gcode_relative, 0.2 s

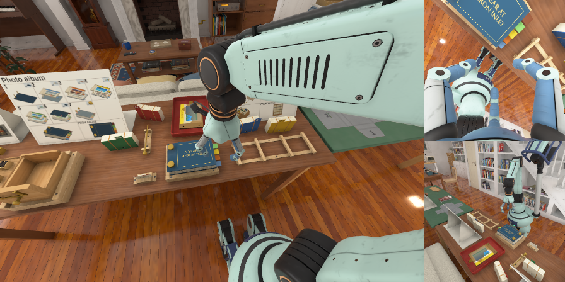R 277 131 1045, -1 0 -100, 21 -98 0, 74, tips 0 -45 146, 39 22 146, -39 22 147. Base. Head -10 55. Camera 49 197 1421, 57 -10 -82, -17 -98 0

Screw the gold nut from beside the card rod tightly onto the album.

M2
